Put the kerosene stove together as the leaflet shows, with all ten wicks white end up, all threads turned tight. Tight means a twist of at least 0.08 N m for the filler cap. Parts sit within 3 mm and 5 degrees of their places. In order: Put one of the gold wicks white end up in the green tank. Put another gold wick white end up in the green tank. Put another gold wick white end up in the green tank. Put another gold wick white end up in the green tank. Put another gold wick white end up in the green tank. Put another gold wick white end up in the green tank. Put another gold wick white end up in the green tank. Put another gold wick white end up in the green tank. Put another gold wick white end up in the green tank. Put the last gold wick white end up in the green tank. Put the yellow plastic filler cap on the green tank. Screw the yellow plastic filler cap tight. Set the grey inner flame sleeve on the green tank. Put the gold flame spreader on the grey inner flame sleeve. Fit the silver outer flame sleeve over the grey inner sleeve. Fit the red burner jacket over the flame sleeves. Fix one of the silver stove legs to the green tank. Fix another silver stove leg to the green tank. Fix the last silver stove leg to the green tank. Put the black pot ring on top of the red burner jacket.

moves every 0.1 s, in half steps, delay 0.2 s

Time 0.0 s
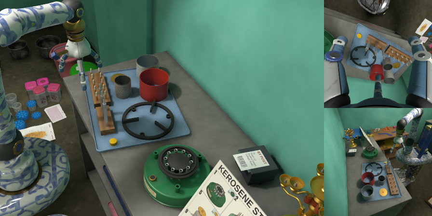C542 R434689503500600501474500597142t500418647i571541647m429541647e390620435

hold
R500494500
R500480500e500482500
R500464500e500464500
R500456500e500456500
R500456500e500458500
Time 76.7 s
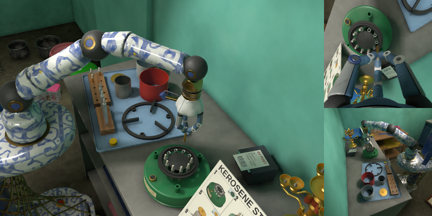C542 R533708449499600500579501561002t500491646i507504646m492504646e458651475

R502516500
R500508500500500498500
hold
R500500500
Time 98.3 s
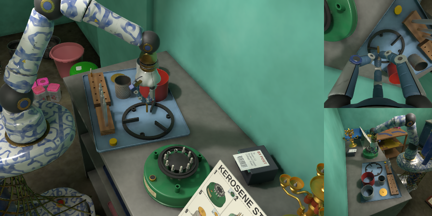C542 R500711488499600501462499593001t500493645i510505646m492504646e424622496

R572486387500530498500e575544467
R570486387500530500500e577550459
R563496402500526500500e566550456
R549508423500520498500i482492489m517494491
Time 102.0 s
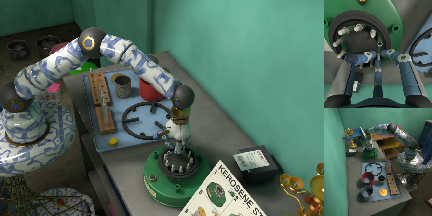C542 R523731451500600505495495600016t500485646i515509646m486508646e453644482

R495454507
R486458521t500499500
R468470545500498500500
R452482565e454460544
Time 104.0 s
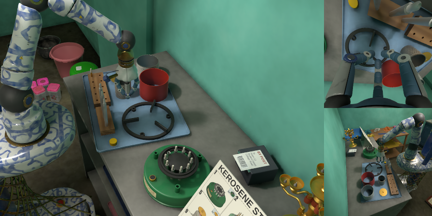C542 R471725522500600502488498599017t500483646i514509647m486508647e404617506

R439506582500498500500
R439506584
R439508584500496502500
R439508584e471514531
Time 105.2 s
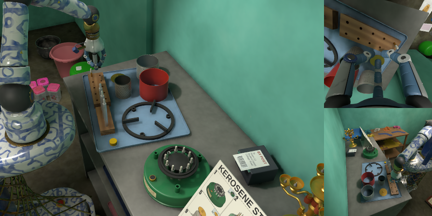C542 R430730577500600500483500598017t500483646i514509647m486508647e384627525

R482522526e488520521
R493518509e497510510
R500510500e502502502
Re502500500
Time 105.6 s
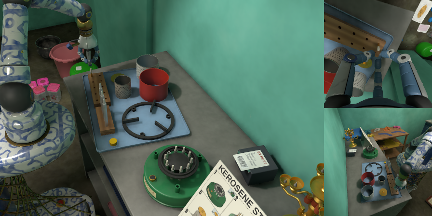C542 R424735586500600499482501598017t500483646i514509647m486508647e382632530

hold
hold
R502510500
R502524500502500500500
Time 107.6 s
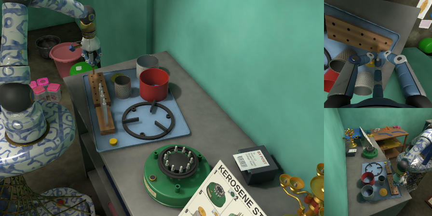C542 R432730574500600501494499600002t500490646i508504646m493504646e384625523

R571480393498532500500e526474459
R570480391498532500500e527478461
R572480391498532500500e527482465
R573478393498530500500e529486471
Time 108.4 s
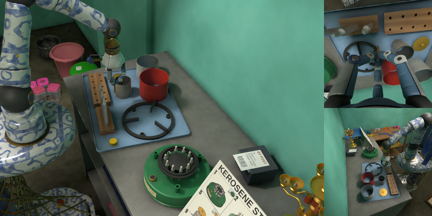C542 R463721528499600501539499592002t500490646i508504646m493504646e397617507

R573480395500530498500e541506492
R571478395500532500500e550510495
R571480393498532500500e556514497
R571480393498530498500e560520495
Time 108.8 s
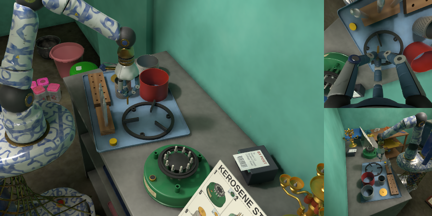C542 R479716504500600501560499580002t500490646i508504646m493504646e406618505

R571480393498530498500e566524492
R571480395498530498500e573528485
R571480395498530498500e576532479
R571480395500532498500e580538471
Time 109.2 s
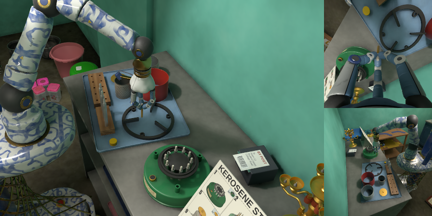C542 R495712481500600501577500564002t500490646i508504646m493504646e421623502

R571482393500532498500e581542460
R569486397500530500500e578544453
R558496412500524500500e568542454
R544506434500518498500i486491491e549536461
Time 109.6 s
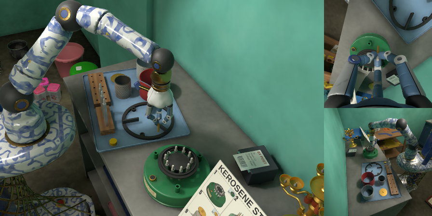C542 R510708458499600501590500544002t500490646i507505646m492503646e439632494

R525516464498510498500
R507522489498504498500
R500516500
R500506500
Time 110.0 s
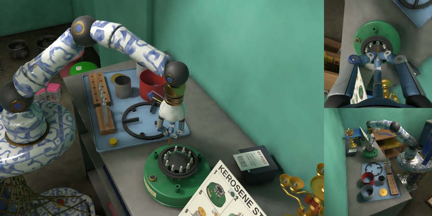C542 R517711449499600500593500536002t500490646i507505646m492503646e447638489

R502502500i487490491m516492489
hold
hold
hold
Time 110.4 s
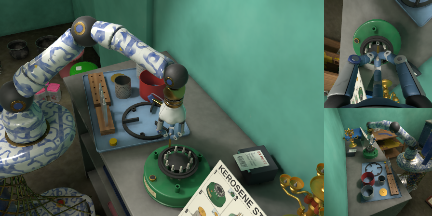C542 R517712449500600500593500536002t500490646i508504646m493503646e447638489

R500508500498500500500
R500516500496500500500
R500518500496500500500
R502518498496500500500t500513493m516493490
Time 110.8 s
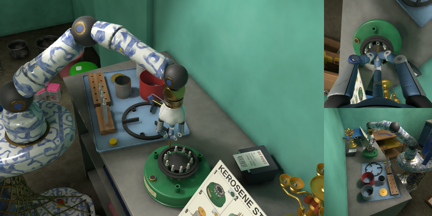C542 R517714449500600499593501536002t500490646i508504646m493503646e447639490

R500520498
R500522500
R500518500
R500516500
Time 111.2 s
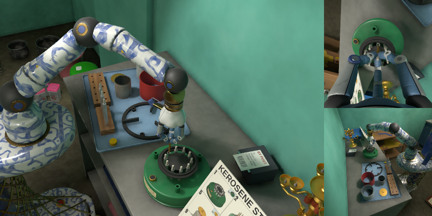C542 R517718449500600497593501536002t500490646i508504646m493504646e448640491

R500520500
R500528500
R500538500
R500542500
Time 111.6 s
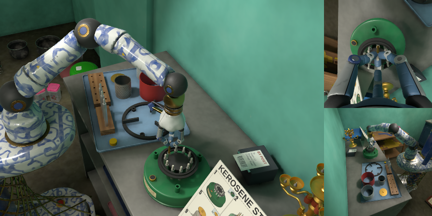C542 R517723449500600497593501536002t500490646i508504646m493504646e449642491

R500538500e511518507
R500528500t500510495i490493494m512494493
R500516500t500503498i496497498m504498498
R500506500500500500500t500499500i500501500m499500500
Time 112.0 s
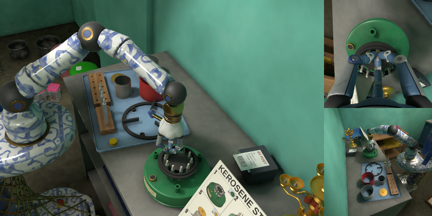C542 R517731449500600497593502536002t500490646i508504646m493504646e451645492

Rt500499500i501501500m499501500
Rt500499500i502501500m499501500
Rt500498500m498501500
Rt500496500i504502500m495503500
R500500500t500496500
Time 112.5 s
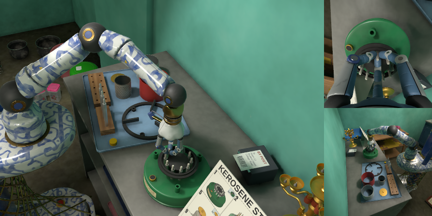C542 R517732449500600497593502536007t500488647i510506646m491505646e451645492

Ri503502500
R500492500m498502500
R500474500
R498458500
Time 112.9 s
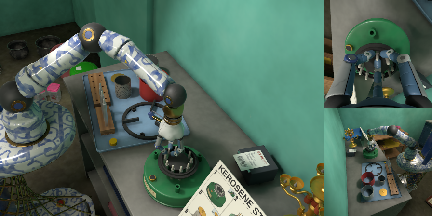C542 R517732449500600497593502536015t500484647i514508646m486507646e451645492

R492454503500496500500
R481464512500488500500t500495500i505503500m496503500
R464480521500476502500t500489500i510506500m491505500
R451496531500468502500t500487500i512507500m489506500
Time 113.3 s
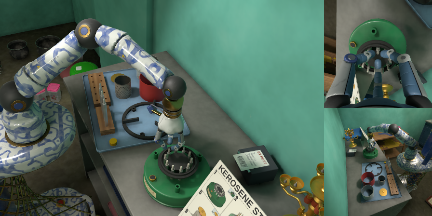C542 R515723450500600497592501540018t500483647i515508646m485509646e447640492

R445508533502464502500e458464522
R443516533502464502500
R445520533500464502500
R443522535500462502500m499501500
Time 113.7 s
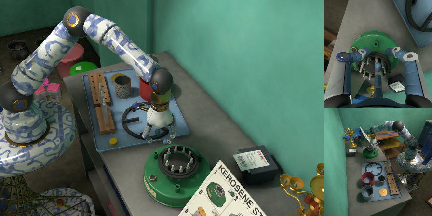C542 R504724457500600498578501562043t500470647i526515646m475514646e438632496

R443522535500462502500
R443522535502464502500
R443522535502464502500
R443522535500462500500
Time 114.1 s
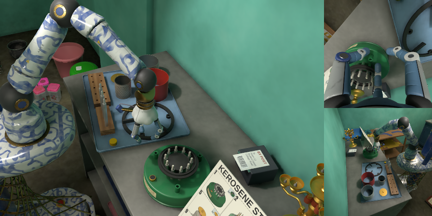C542 R491729464500600498558501582045t500470647i526515646m474515646e429625497

R443522535500462500500e464478499
R443524533502464502500e468482499
R445526533502464502500
R445528533500464502500
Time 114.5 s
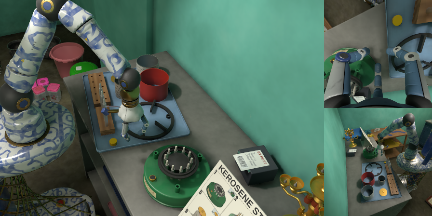C542 R478734472501600499532501595045t500470647i527515646m474515646e420619496

R443532535500464502500
R445540535502464502500
R449548531502466502500
R462548524500474500500
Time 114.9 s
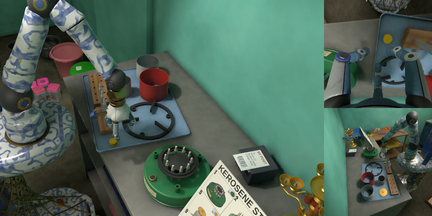C542 R466742479500600499505500600045t500470647i527515646m474515646e416617494

R479540512500486500500
R492528505
R498514500
R500504500
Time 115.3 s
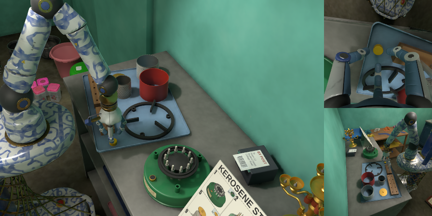C542 R461751483500600499492501600045t500470647i527515646m474515646e420619495

hold
hold
R500500500
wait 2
R502510500t500503500i497498500m503498500
R504520502502498500500t500504499i497498499m504498499
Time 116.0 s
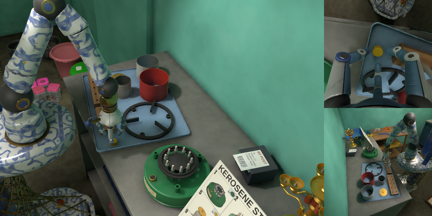C542 R461752483500600500493500600045t500470647i527515646m474515646e420619495

R504528502t500502500i499500500m501499500
R502532502t500501500i499500500m501499500
R500528502t500504499i495497499m505497499
R500520500t500501500i500500501m501500500e517514507
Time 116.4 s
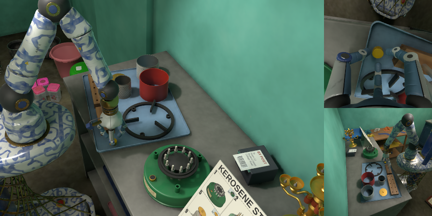C542 R461756483500600500492500600039t500473646i524514646m476514646e426622495

Rt500503499i496498499m504498499e509508507
Rt500497501i501501501m498501501
hold
Rt500500501i500500501m500500501
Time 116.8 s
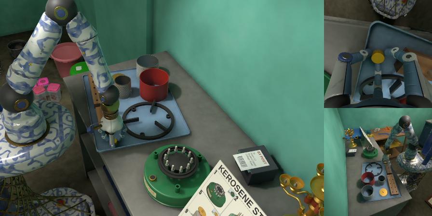C542 R461760483500600500492500600033t500476646i522513646m479512646e428624496

Rt500503501i497498501m503498501
hold
Rt500505500i495497500m505497500
Rt500505500i494496499m506497499
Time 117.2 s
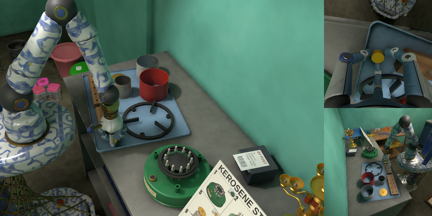C542 R461760483500600501492499600031t500478647i521513647m480512647e428624496

Rt500501500m502499499
Rt500502499i497498498m503498498
Rt500505498i493496497m508495497
Rt500509496i489494495m512493495
